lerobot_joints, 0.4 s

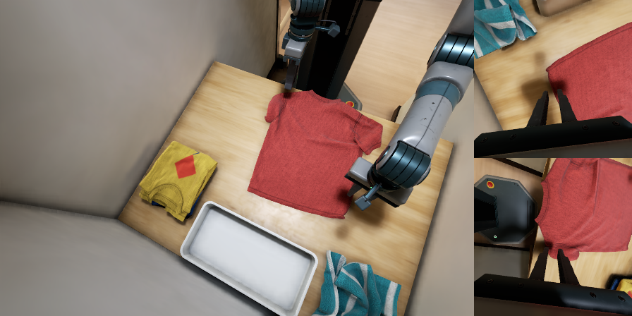R joints -25 4 -32 130 -19 -94 -59, 271 -100 81, 26 -4 -97, 96 -8 26, 24. L joints 21 6 -19 85 12 -101 0, 585 175 66, 4 0 -100, -33 -94 -2, 24. Torso joints 931. Camera 789 -23 812, -27 -21 -94, -31 94 -12
{"right_j1.pos": -25.1, "right_j2.pos": 4.0, "right_j3.pos": -32.3, "right_j4.pos": 130.4, "right_j5.pos": -19.2, "right_j6.pos": -94.4, "right_j7.pos": -58.9, "right_grip.pos": 19, "left_j1.pos": 21.3, "left_j2.pos": 6.4, "left_j3.pos": -19.4, "left_j4.pos": 85.4, "left_j5.pos": 11.9, "left_j6.pos": -101.2, "left_j7.pos": -0.2, "left_grip.pos": 19, "t1.pos": 930.5}

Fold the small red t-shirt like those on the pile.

{"right_j1.pos": -25.1, "right_j2.pos": 4.0, "right_j3.pos": -32.3, "right_j4.pos": 130.5, "right_j5.pos": -19.2, "right_j6.pos": -94.4, "right_j7.pos": -58.9, "right_grip.pos": 19, "left_j1.pos": 29.2, "left_j2.pos": 4.4, "left_j3.pos": -19.1, "left_j4.pos": 77.0, "left_j5.pos": 13.1, "left_j6.pos": -103.2, "left_j7.pos": 12.0, "left_grip.pos": 19, "t1.pos": 930.1}
